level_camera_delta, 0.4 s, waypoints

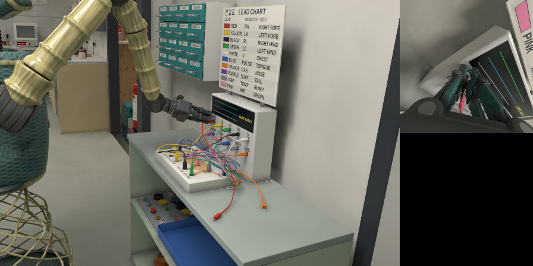R 45 387 1539, 94 28 20, 34 -62 -71, 11. Base. Camera 1328, 1 29 96, 100 -4 0

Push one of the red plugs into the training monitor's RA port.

R509501506500499500489 B500500500
